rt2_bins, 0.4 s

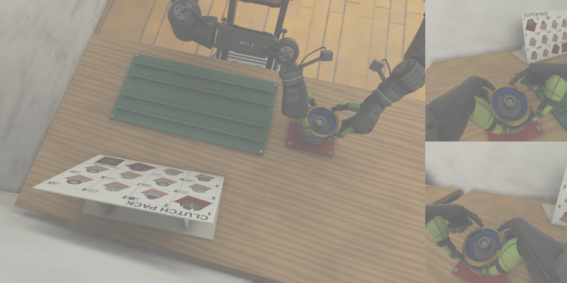R 490 270 85, 1 59 -81, 100 0 1, 56, tips 14 -2 124, 15 96 125, 6 44 68, -10 42 61, -21 40 55. L 491 336 85, 0 -57 -82, -100 1 -1, 57, tips 14 3 125, 14 -95 125, 6 -43 68, -10 -41 61, -21 -40 55. Base. Camera 873 87 881, -29 -11 -95, -25 97 -3

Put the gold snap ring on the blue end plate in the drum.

0 128 127 121 137 130 127 146 128 128 128 127 129 127 128 128 128 128 128 128 128 128 128 128 126 123 136 129 126 143 128 128 128 128 128 128 128 128 128 128 128 128 128 128 128 128 128 128
